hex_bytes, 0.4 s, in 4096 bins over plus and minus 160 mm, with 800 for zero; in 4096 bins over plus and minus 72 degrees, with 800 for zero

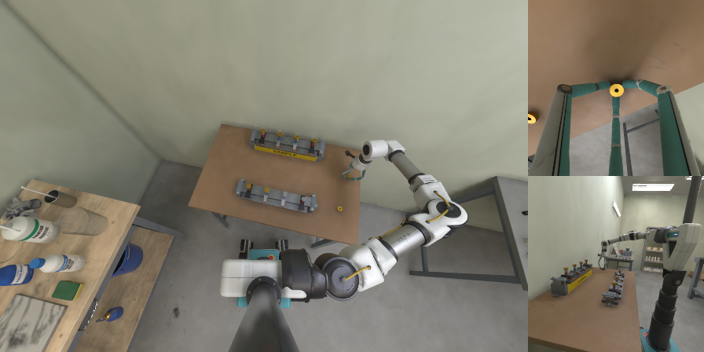R 480 1018 458, 0 100 0, 95 0 31, 27, tips 0 -20 200, 18 10 200, -17 10 200. Base. Camera 1031, -1 91 41, 100 1 0

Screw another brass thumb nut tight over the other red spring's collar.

7FB7FF7BE8057FC7D1F468008687E57897C27D48817B67D5800800800
